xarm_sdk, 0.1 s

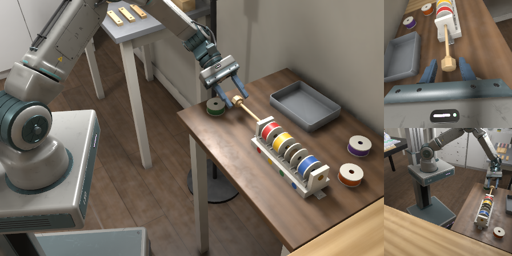R 580 232 839, 48 -70 -53, -87 -44 -21, 46. Camera 438 -685 1591, 0 73 -68, 100 -5 -4
arm.set_servo_cartesian([580.3, 232.0, 838.7, -158.0, -55.3, -81.8])
arm.set_gripper_position(356)

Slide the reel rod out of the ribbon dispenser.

arm.set_servo_cartesian([580.3, 232.0, 838.6, -158.1, -55.4, -81.7])
